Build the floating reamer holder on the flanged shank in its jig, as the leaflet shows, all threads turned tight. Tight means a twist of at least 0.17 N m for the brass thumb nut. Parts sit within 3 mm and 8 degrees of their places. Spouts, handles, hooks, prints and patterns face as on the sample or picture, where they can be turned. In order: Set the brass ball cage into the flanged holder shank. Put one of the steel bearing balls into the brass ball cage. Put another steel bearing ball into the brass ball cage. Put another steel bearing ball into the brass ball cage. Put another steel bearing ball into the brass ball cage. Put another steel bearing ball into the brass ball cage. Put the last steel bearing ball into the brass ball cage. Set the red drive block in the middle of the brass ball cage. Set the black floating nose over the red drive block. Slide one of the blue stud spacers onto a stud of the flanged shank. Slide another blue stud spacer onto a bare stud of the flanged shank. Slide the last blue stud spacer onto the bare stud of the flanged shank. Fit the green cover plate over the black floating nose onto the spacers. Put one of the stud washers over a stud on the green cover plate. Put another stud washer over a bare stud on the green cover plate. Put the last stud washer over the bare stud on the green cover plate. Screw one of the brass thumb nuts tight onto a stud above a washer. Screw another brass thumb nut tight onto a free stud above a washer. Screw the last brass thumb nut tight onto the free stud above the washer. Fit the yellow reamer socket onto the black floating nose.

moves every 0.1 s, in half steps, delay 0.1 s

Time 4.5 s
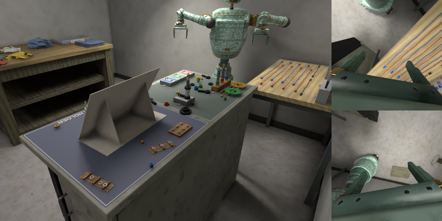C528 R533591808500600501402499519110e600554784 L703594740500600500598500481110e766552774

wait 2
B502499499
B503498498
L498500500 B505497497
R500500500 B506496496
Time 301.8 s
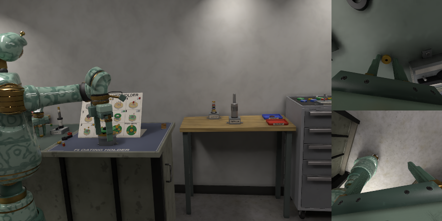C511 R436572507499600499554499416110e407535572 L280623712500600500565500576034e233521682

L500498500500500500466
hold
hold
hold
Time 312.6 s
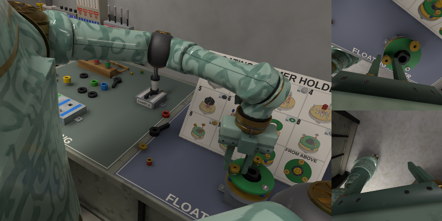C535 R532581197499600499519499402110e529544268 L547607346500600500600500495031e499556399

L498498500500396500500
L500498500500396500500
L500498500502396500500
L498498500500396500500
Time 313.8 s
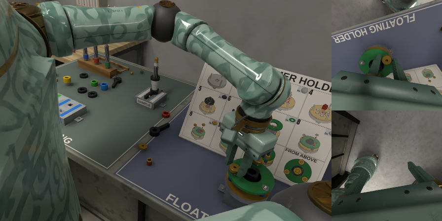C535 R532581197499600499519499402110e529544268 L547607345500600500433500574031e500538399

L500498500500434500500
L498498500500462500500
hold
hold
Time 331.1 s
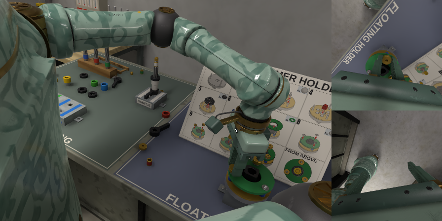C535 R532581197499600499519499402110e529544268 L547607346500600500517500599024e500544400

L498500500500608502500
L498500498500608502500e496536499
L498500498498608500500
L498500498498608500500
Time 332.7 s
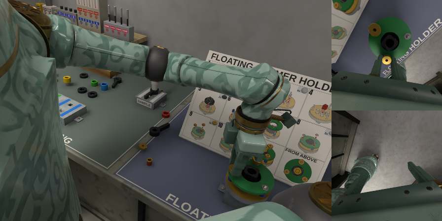C535 R532581197499600499519499402110e529544268 L547607346500600500471500404024e497567396

L496500499500608502500
L496500499500608502500
L496500499498608500500
L496500499498606502500e495530481
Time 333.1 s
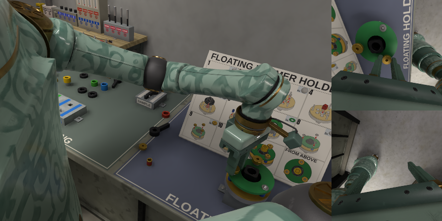C535 R532581197499600499519499402110e529544268 L547607345500600500410500456024e496573393

L496500499500590502500
L496500499500570500510
L496500499500538500508
L498500500500512500500
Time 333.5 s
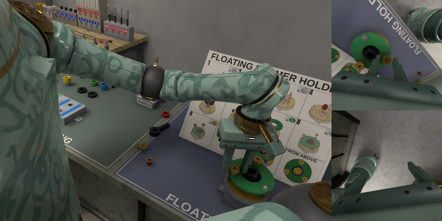C535 R532581197499600499519499402110e529544268 L547607346500600500400500506032e495577390

hold
hold
hold
hold
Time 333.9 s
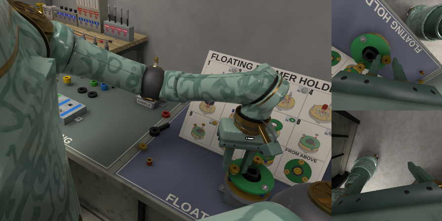C535 R532581197499600499519499402110e529544268 L547607346500600500400500506032e495578390

hold
hold
L498500500500474500500
L498500500500444500500
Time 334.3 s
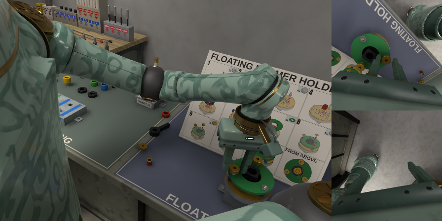C535 R532581197499600499519499402110e529544268 L547607345500600500400500499031e495577390

L500500500500418500500
L500500502500400500500e504478515
L500500502500392500500
L500498500500394500500
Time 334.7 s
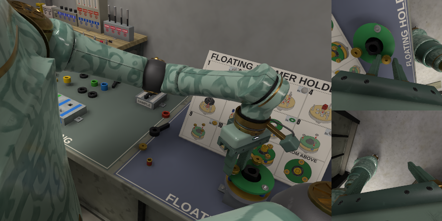C535 R532581197499600499519499402110e529544268 L547607345500600500425500434032e496572394

L500498500500394500500
L500498500500392500500
L500498500500392500500e503478508
L498498500500392500500
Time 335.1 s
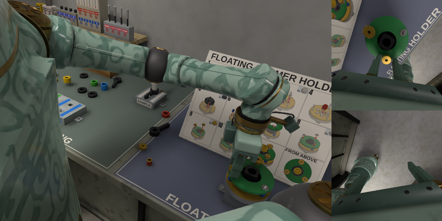C535 R532581197499600499519499402110e529544268 L547607345500600500496500400032e497566396

L498498500502392500500
L500498500502392500500
L500498500500394500500
L498498500500392500500
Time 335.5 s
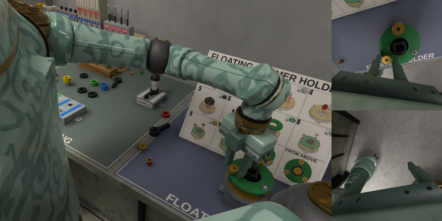C535 R532581197499600499519499402110e529544268 L547607345500600500570500429032e498560398

L498498500500392500500
L500498500500394500500e501482504
L500498500500394500500
L498500500500392500500
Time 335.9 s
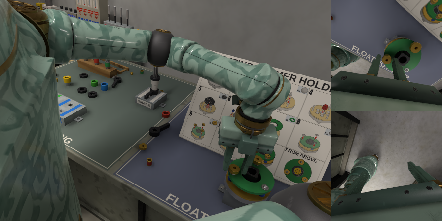C535 R532581197499600499519499402110e529544268 L547607345500600500600500501032e499555399

L498498500500392500500
L500498500500392500500
L500498500502392500500
L500498500500396500500
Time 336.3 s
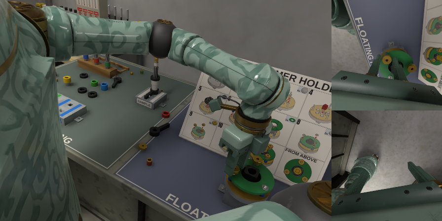C535 R532581197499600499519499402110e529544268 L547607345500600500567500574032e499549400

L498498500500410500500
L498498500500430500468
L500498500500462500500
hold
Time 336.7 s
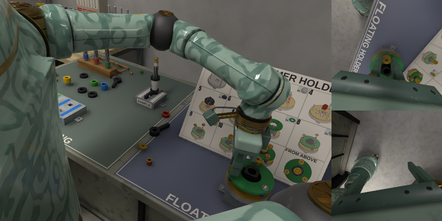C535 R532581197499600499519499402110e529544268 L547607346500600500522500598024e500545400

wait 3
L500500500
hold
hold
L500500500500526500500
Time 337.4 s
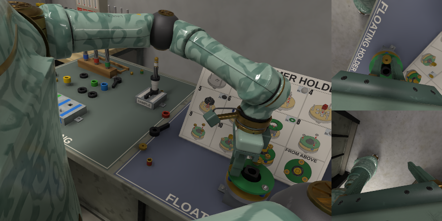C535 R532581197499600499519499402110e529544268 L547607346500600500521500598024e500545400

L500500500498556500500
L500500500498582500500
L500500500500600500500
L500500500500606500500
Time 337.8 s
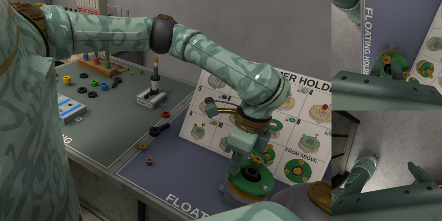C535 R532581197499600499519499402110e529544268 L547607345500600500564500577024e499547400

L500500500498606500500
L500500500498608500500
L500500500500608500500e496534497
L500500500500608498500
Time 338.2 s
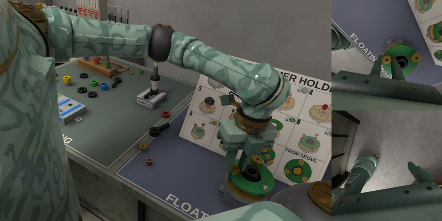C535 R532581197499600499519499402110e529544268 L547607346499600500600501497024e499555399

L500500500498608498500
L500500500498608500500
L500500500500610500500
L500500500500608498500
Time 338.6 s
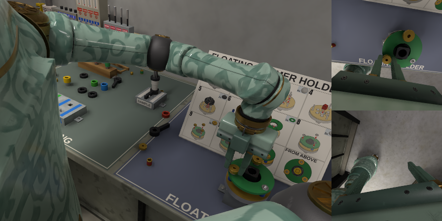C535 R532581197499600499519499402110e529544268 L547607346500600500566500425024e498560398

L500500500500608500500
L500500500500608500500
L500500500498608500500e496532487
L498500500498608500500
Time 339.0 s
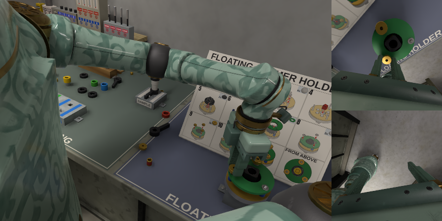C535 R532581197499600499519499402110e529544268 L547607346500600500491500400024e497566396

L498500500500608500500
L498500500500610500500
L498502500498610500500e494532483
L498502500498608500500
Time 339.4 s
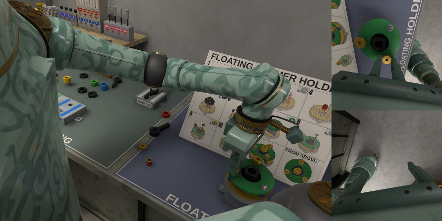C535 R532581197499600499519499402110e529544268 L547607346500600500421500438025e496572393

L498500500500606500500
L500500498500590500500
L500500498500570500500
L498500500500540500500
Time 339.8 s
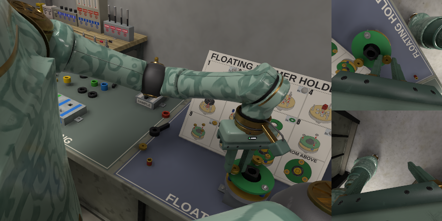C535 R532581197499600499519499402110e529544268 L547607345500600500400500501025e495576391

L500500502500514500500
L500500500
Le499506494
L500500500500500500500
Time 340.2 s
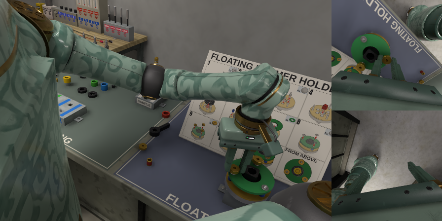C535 R532581197499600499519499402110e529544268 L547607345500600500400500507024e495577390

hold
L500500500500500500510
L500500500500500500507
L500498500
